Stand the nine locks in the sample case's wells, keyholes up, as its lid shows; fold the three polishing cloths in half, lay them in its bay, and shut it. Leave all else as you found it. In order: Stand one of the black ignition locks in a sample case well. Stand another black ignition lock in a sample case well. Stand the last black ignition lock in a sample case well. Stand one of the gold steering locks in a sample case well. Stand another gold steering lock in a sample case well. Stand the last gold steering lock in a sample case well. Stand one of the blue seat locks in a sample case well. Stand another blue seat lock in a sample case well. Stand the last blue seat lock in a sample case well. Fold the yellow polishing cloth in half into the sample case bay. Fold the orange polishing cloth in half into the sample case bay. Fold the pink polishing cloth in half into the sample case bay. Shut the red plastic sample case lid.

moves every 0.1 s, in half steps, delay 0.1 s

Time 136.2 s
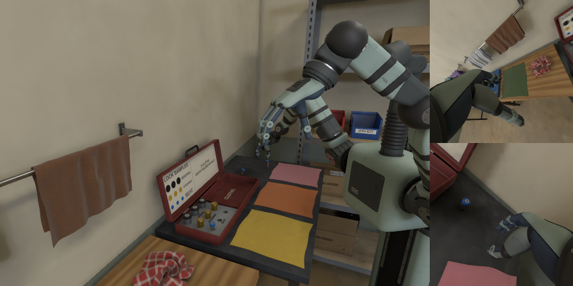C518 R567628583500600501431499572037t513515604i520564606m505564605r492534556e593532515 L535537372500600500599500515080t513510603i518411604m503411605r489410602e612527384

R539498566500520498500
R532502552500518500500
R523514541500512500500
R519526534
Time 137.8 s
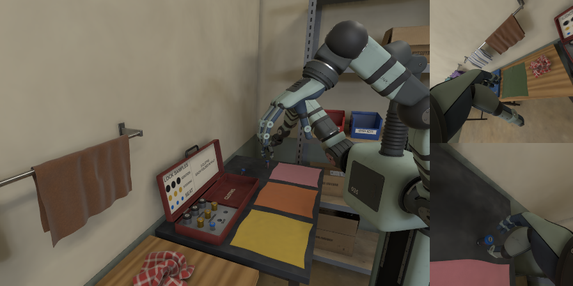C518 R577637601501600500442500582037t513515604i520564606m505564605r492534556e594540533 L535537372500600500599500515080t513510603i518411604m503411605r489410602e612527384

hold
R503502496
R503506496
R502514498
R502520498
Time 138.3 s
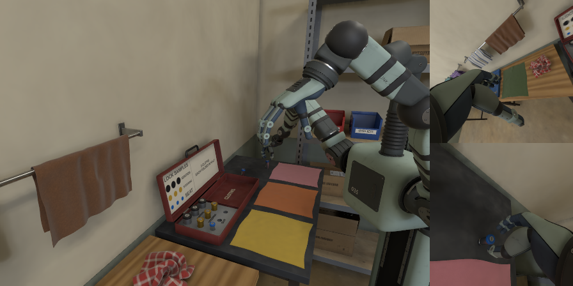C518 R577638601501600500442500582037t513515604i520564606m505564605r492534556e594541533 L535537372500600500599500515080t513510603i518411604m503411605r489410602e612527384

R502522498
R502522498
R502516498
R502508500
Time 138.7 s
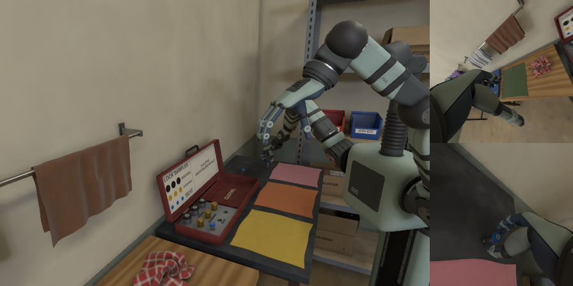C518 R577644600501600500442501582037t513515604i520564606m505564605r492534556e594543535 L535537372500600500599500515080t513510603i518411604m503411605r489410602e612527384

R502504498
R502500498
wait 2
Rt500504500i500496500m500496500
Rt500505500i500494500m500495500
Rt500505500m500495500
